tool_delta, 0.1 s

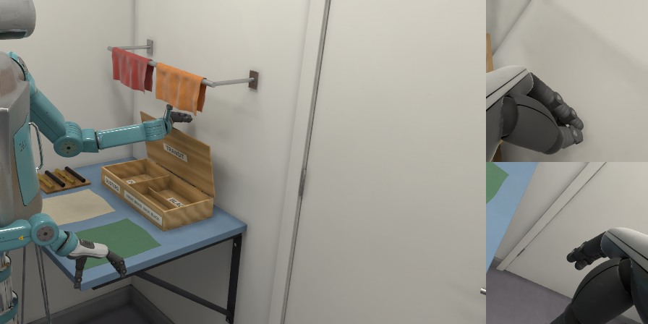R -314 823 1186, 16 99 6, 90 -17 39, 96, tips 15 -12 123, 21 106 124, 4 106 125. L -158 568 1892, 82 11 56, 57 0 -82, 0, tips 15 -42 124, 22 -52 126, 4 -50 125. Base. Camera 1675, 3 36 93, 100 -9 0

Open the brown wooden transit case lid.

R510505501500502496500 L499472489504500500500t501497499i500502499m500501500 B500500481
